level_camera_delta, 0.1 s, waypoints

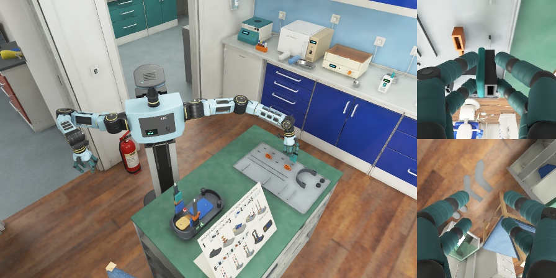R -644 1080 968, 0 100 0, 100 0 1, 37, tips 19 -27 132, 19 27 131, -19 27 131, -19 -27 131. L 517 1215 1204, 24 94 -24, 71 0 71, 16, tips 19 17 131, 19 -16 131, -19 -18 131, -19 18 131. Base. Camera 1314, 0 67 74, 100 1 0

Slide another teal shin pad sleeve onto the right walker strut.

R499500500500500500501i500501501m500500500r500500500 L488475491500500500501t500500499i500500500m500510497r500490497 B500500500
